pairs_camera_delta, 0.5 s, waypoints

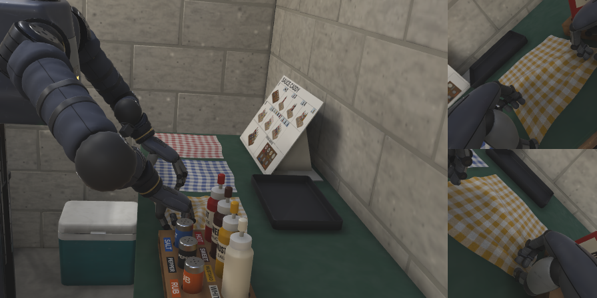R -122 199 1203, -4 94 34, 95 -7 32, 6, tips 16 40 122, 23 60 124, 6 61 124, -10 40 64, -21 39 57. L -167 100 1371, -7 96 27, -100 -8 3, 62, tips 15 -8 124, 21 -85 125, 4 -85 125, -13 -86 122, -28 -88 109. Base. Camera 605, 9 -94 -33

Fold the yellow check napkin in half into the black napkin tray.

R: position x=+0 y=+0 z=+0 grip=-6 thumb thumb_x=+0 thumb_y=+10 thumb_z=-3 index index_x=-1 index_y=-6 index_z=-1 middle middle_x=+0 middle_y=-8 middle_z=-2 ring ring_x=+0 ring_y=+1 ring_z=-4 little little_x=+0 little_y=+1 little_z=-3 | L: position x=+0 y=+0 z=+0 grip=-1 thumb thumb_x=+0 thumb_y=+0 thumb_z=+0 index index_x=+0 index_y=+0 index_z=+0 middle middle_x=+0 middle_y=+0 middle_z=+0 ring ring_x=+0 ring_y=+0 ring_z=+0 little little_x=+0 little_y=+0 little_z=+0 | base forward=+0 left=+0 turn_left=+0.0
